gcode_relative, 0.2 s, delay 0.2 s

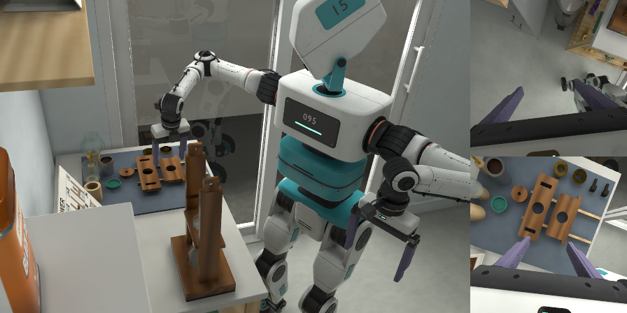R 336 -463 143, -6 -19 -98, -97 25 1, 92. L 329 369 267, 0 0 -100, 0 -100 0, 128. Base. Camera 1129 647 1042, -60 -58 -54, -72 69 5

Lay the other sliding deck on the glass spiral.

T1 G91 G1 X-23.0 Y-24.1 Z-20.4 A1.7 B-0.6 C-4.4 S92.3
